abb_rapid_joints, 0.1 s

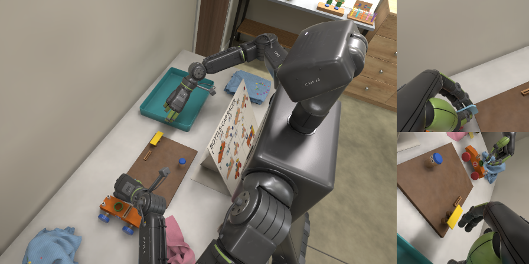R joints 69 64 -92 104 102 -36 -78, 462 -221 132, 40 0 -91, -9 100 -4, 55, tips 15 12 125, 24 82 125, 6 82 126, -10 40 66, -22 39 60. L joints 24 55 -57 124 9 -47 81, 432 139 124, 19 -39 -90, -98 0 -21, 0, tips 15 -40 124, 24 -55 125, 6 -54 125, -10 -42 56, -22 -41 51. Torso joints 475. Base. Camera 132 454 963, 17 -60 -78, -91 -40 11
T_ROB_R: MoveAbsJ [69.0,64.1,-92.1,103.9,101.9,-36.1,-77.7], vmax, fine, tool0;
T_ROB_R: g_MoveTo 54.9;
T_ROB_R: Set_thumb [14.9,11.9,124.5];
T_ROB_R: Set_index [23.7,81.7,125.4];
T_ROB_R: Set_middle [6.5,81.8,125.5];
T_ROB_R: Set_ring [-9.6,39.9,65.6];
T_ROB_R: Set_little [-21.5,39.0,59.6];
T_ROB_L: MoveAbsJ [23.8,55.5,-56.6,124.1,9.0,-47.3,80.9], vmax, fine, tool0;
T_ROB_L: g_MoveTo 0.0;
T_ROB_L: Set_thumb [15.4,-40.4,124.1];
T_ROB_L: Set_index [23.7,-54.5,125.2];
T_ROB_L: Set_middle [6.1,-53.9,125.4];
T_ROB_L: Set_ring [-10.0,-42.0,56.3];
T_ROB_L: Set_little [-21.8,-41.3,51.3];
Set_torso [475.0];
Set_base [0.0,0.0,0.0];

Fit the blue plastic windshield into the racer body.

T_ROB_R: MoveAbsJ [69.0,64.1,-92.1,103.9,101.9,-36.2,-77.7], vmax, fine, tool0;
T_ROB_R: Set_thumb [14.9,12.0,124.5];
T_ROB_R: Set_index [24.0,82.1,125.4];
T_ROB_R: Set_middle [6.5,82.1,125.5];
T_ROB_R: Set_ring [-9.6,40.0,65.4];
T_ROB_R: Set_little [-21.4,39.0,59.7];
T_ROB_L: MoveAbsJ [25.3,63.9,-56.9,124.5,19.8,-44.2,77.4], vmax, fine, tool0;
T_ROB_L: Set_thumb [16.4,-50.1,120.8];
T_ROB_L: Set_index [22.7,-50.0,123.6];
T_ROB_L: Set_middle [5.8,-49.2,123.4];
T_ROB_L: Set_ring [-10.1,-42.2,56.1];
T_ROB_L: Set_little [-21.1,-40.5,51.9];
